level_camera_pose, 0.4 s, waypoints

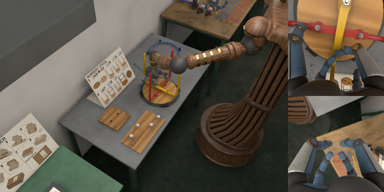R 655 1191 2082, 0 100 0, 13 0 99, 40, tips 0 -30 179, 30 0 179, 0 30 179, -29 0 178. L 84 1511 1462, 0 100 0, 35 0 -94, 6, tips 0 12 163, 121 0 174, 0 -13 163, -126 0 173. Base. Camera 1579, 1 75 66, 100 -1 0
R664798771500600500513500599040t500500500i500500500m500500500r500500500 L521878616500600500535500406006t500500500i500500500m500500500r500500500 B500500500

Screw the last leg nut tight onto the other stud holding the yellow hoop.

R664798770500600500513500599040 L521880615500600500535500406000t500497498m500505496r494500496
